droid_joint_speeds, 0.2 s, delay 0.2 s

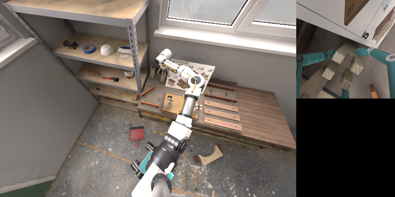R joints -21 111 16 74 102 -77 -122, 511 -764 121, 4 -17 -98, -41 90 -17, 44, tips 0 -25 200, 26 14 201, -26 14 201. Torso joints 242. Base. Head -50 60. Camera 142 -63 948, 32 -38 -87, -77 -64 0

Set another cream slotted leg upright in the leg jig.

[0.22, 0.01, -0.04, 0.08, -0.03, -0.17, 0.05, 0.83, 0.000, 0.000, 0.000, 0.000, 0.000, 0.000, 0.000, 0.000, 0.000, 0.000, 0.000, 0.000, 0.00, 0.00, 0.00]
